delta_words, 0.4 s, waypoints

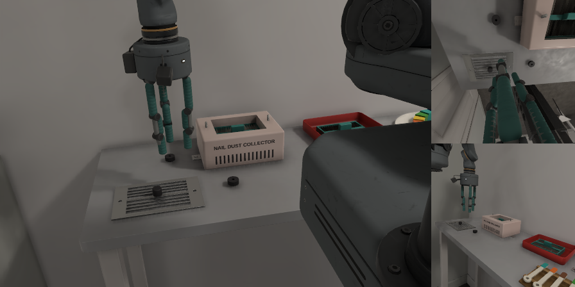R -101 310 648, 1 100 1, 63 -1 77, 44. Camera 417, -2 44 90, 100 5 0

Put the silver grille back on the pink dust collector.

R left 36 down 50 near 37 ccw 3
